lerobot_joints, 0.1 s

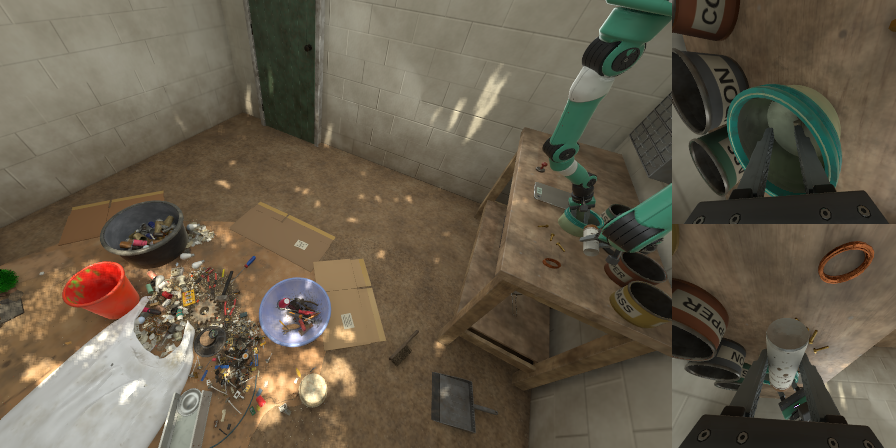R joints -8 -32 106 30 -46 -51, 192 -85 993, 45 42 -79, -68 73 0, 41. L joints -15 7 58 17 -35 57, 367 62 922, 45 -29 -85, -68 51 -53, 30. Torso joints 560. Base. Camera -983 -438 1716, 21 64 -74, 97 -24 7
{"right_j1.pos": -8.0, "right_j2.pos": -32.1, "right_j3.pos": 106.1, "right_j4.pos": 29.9, "right_j5.pos": -45.6, "right_j6.pos": -50.9, "right_grip.pos": 51, "left_j1.pos": -14.8, "left_j2.pos": 6.7, "left_j3.pos": 58.1, "left_j4.pos": 16.6, "left_j5.pos": -35.2, "left_j6.pos": 57.4, "left_grip.pos": 37, "t1.pos": 560.2, "forward.pos": 0.0, "left.pos": 0.0, "turn_left.pos": 0.0}

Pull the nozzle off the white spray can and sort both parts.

{"right_j1.pos": -8.0, "right_j2.pos": -32.1, "right_j3.pos": 106.1, "right_j4.pos": 30.0, "right_j5.pos": -45.6, "right_j6.pos": -50.9, "right_grip.pos": 39, "left_j1.pos": -14.3, "left_j2.pos": 1.3, "left_j3.pos": 72.6, "left_j4.pos": 14.8, "left_j5.pos": -42.7, "left_j6.pos": 59.8, "left_grip.pos": 37, "t1.pos": 560.2, "forward.pos": 0.0, "left.pos": 0.2, "turn_left.pos": 0.0}
